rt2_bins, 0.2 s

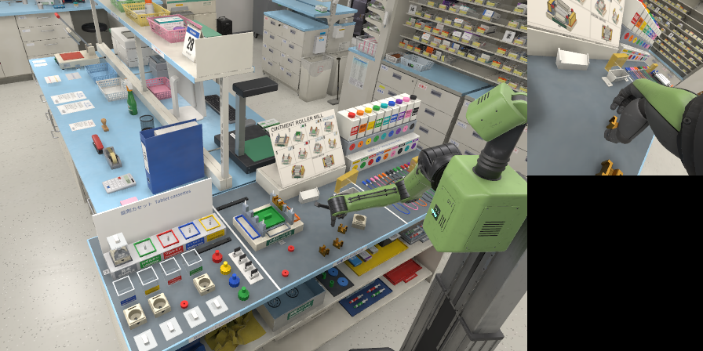R 242 -465 81, -3 -11 -99, -53 -84 11, 41, tips 15 19 124, 24 75 126, 6 75 125, -10 40 66. Base. Camera 719 751 1209, -10 -81 -58, -100 8 5

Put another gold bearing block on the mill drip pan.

0 123 128 129 129 126 128 146 128 128 128 128 128 128 128 128 128 128 128 128 104 128 120
